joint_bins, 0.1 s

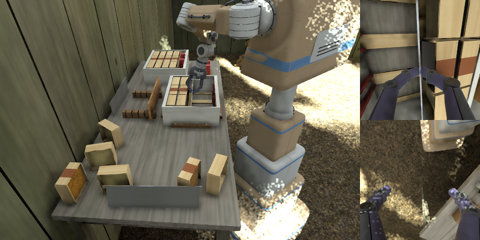R joints 107 47 -115 118 -73 4 78, 339 -315 236, 0 0 -100, 16 99 0, 111, tips 0 -64 146, 0 64 146. L joints 87 5 -125 82 -66 -10 41, 416 204 105, 15 24 -96, 58 76 29, 0, tips 0 7 145, 0 -6 146. Torso joints 634. Base. Camera -519 860 728, 69 -42 -58, -54 -84 -4

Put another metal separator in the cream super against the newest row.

128 128 128 128 128 128 128 225 128 128 128 128 128 128 128 128 128 128 128 128 128 0 128 128 128 128 128 128 128 128 128 128
